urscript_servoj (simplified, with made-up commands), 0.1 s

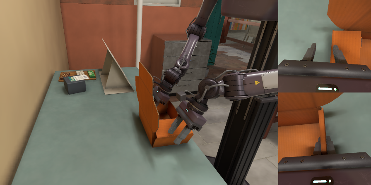R joints 2 23 -55 80 15 -46 48, 417 -109 806, 48 -1 -87, -2 -100 0, 10. L joints -3 39 -45 99 1 -49 55, 421 183 878, 50 -1 -87, -2 -100 0, 47. Torso joints 945. Base. Camera 694 659 1314, -24 -86 -45, -97 25 4
right: servoj([0.0394, 0.3997, -0.9591, 1.3909, 0.2561, -0.8028, 0.8401])
right: rq_move(233)
left: servoj([-0.0595, 0.6837, -0.7810, 1.7328, 0.0119, -0.8597, 0.9637])
left: rq_move(146)
set_torso([0.945])
set_base([0.000, 0.000, 0.0000])

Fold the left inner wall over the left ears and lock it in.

right: servoj([0.0423, 0.3964, -0.9812, 1.3669, 0.2872, -0.7686, 0.8364])
right: rq_move(234)
left: servoj([-0.0288, 0.6312, -0.8383, 1.7301, 0.0768, -0.9093, 0.9228])
left: rq_move(145)
set_base([0.000, 0.000, 0.0003])
